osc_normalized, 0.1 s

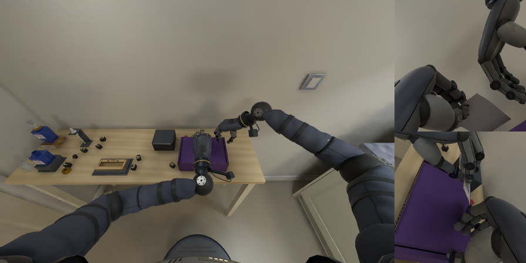R 553 -134 151, 1 3 -100, 30 95 3, 30, tips 15 25 124, 21 69 125, 4 70 125, -13 70 122, -27 72 109. L 534 -31 190, 85 6 -52, -53 8 -85, 0, tips 15 -42 123, 21 -53 125, 3 -52 125, -12 -47 120, -28 -50 110. Base. Head 0 46. Camera 131 0 649, 70 0 -72, 0 -100 0

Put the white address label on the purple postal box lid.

[0.000, 0.000, 0.000, 0.000, 0.000, 0.000, 0.39, 0.000, 0.000, 0.000, 0.000, 0.000, 0.000, 0.000, 0.000, 0.000, 0.000, 0.000, 0.000, 0.000, 0.000, 0.000, 0.001, 0.001, -0.056, 0.000, 0.000, 0.000, 1.00, 0.000, 0.000, 0.000, 0.000, 0.000, 0.000, 0.000, 0.000, 0.000, 0.000, 0.000, 0.000, 0.000, 0.000, 0.000, 0.000, 0.000, 0.000, 0.000, 0.000]
